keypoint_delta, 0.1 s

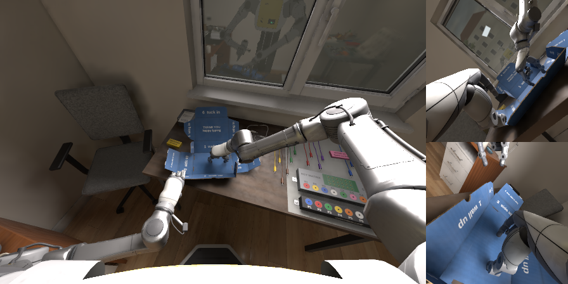R 27 688 459, -1 99 15, -100 -1 3, 42, tips 12 10 134, 16 88 135, 7 48 72, -11 45 64. L -141 602 305, -4 72 70, -26 66 -70, 29, tips 13 -19 134, 16 -82 136, 7 -47 80, -11 -43 71. Base. Head 0 49. Camera 706, 0 75 66, 100 0 0

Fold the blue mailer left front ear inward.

R503511501484499498514500498t500504500i501498500m500500501r500500501 L494499480508507490494501500t500500500i500500500m500500500r500500500 E500500
